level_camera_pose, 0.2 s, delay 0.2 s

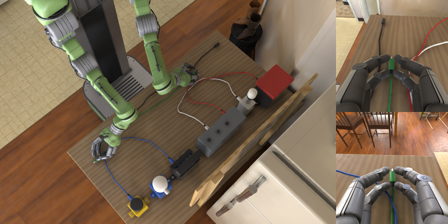R -334 1438 380, -55 59 -58, -73 0 69, 8, tips 19 -12 146, 18 12 147, -18 12 146, -18 -12 146. L 104 1434 801, 58 59 56, 69 0 -72, 7, tips 19 12 146, 18 -12 147, -18 -12 147, -18 11 147. Base. Camera 1469, -1 92 38, 100 2 0
R417860345445559442427500569008t500500500i500500500m500500500r500500500 L526859450558559556569500428007t500500500i500500500m500500500r500500500 B500500500

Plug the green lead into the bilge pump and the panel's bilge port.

R415860347t500500501 L526860450558559556569500428008i500499500m500499500
